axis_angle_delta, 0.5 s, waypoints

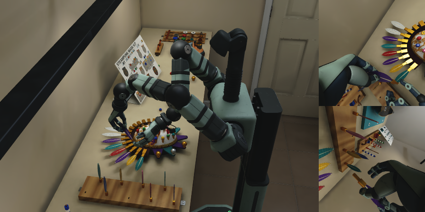R 455 47 213, 84 -19 -51, 22 98 1, 38, tips 12 14 105, 20 65 105, 5 65 105, -9 34 55. L 515 30 271, -42 11 -90, -88 19 43, 0, tips 13 -33 104, 18 -43 105, 3 -43 105, -11 -38 103. Base. Camera 315 1204 1249, 3 -81 -59, -100 -2 -1

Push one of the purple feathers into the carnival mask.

right position: 1.7 -0.7 -1.0; rotation: 0.18 0.24 0.95 0.7; gripper: 2.2; thumb: 0.0 0.9 0.0; index: 0.0 -0.9 0.0; middle: 0.0 -0.9 0.0; ring: 0.0 0.0 0.0
left position: 0.1 -0.1 -0.1; rotation: 0.67 0.73 -0.11 0.1; thumb: 0.1 -1.1 -0.5; index: -0.1 0.8 -0.3; middle: 0.0 0.4 -0.2; ring: 0.0 0.0 0.0
base: 0.0 0.0 0.0
